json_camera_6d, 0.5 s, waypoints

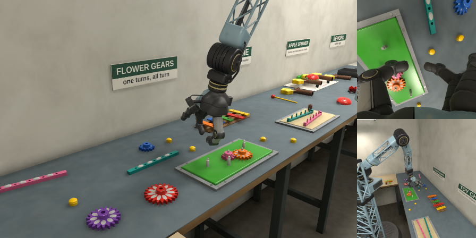R 91 62 1023, -17 88 44, -38 -48 80, 35, tips 0 -31 157, 30 123 158, 0 28 160, -30 120 161. Base. Camera 478, 0 -94 -33
{"arm": {"position": [0.091, 0.062, 1.023], "rotation": [-0.911, 0.031, -0.411, -0.375, -0.475, 0.796], "gripper": 0.035, "thumb": [0.000, -0.031, 0.157], "index": [0.030, 0.123, 0.158], "middle": [0.000, 0.028, 0.160], "ring": [-0.030, 0.120, 0.161]}, "base": [0.000, 0.000, 0.000]}

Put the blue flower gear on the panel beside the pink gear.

{"arm": {"position": [-0.099, 0.051, 1.095], "rotation": [-0.994, -0.076, 0.080, 0.104, -0.386, 0.917], "gripper": 0.035, "thumb": [0.000, -0.031, 0.158], "index": [0.030, 0.125, 0.157], "middle": [0.000, 0.028, 0.160], "ring": [-0.030, 0.125, 0.157]}, "base": [0.000, 0.000, 0.000]}
